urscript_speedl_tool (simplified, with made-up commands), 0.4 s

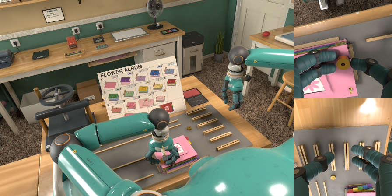R 310 610 745, -1 100 1, 34 1 -94, 30, tips 0 -24 145, 12 23 146, -12 23 147. L -7 703 525, 0 100 1, -100 0 -9, 21, tips 0 20 130, 12 -18 131, -12 -18 131. Base. Camera 1638, -6 59 81, 100 10 0

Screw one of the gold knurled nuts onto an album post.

right: speedl(in_tool([0.000, 0.000, 0.000, 0.00, 0.00, 0.00]), a=5)
right: rq_move(195)
right: set_thumb([0.000, 0.000, 0.000])
right: set_index([0.000, 0.000, 0.000])
right: set_middle([0.000, 0.000, 0.000])
left: speedl(in_tool([0.000, 0.000, 0.000, 0.00, 0.00, 0.09]), a=5)
left: rq_move(231)
left: set_thumb([0.000, -0.007, 0.001])
left: set_index([0.000, 0.013, 0.000])
left: set_middle([0.000, 0.012, 0.000])
set_base([0.000, 0.000, 0.000])
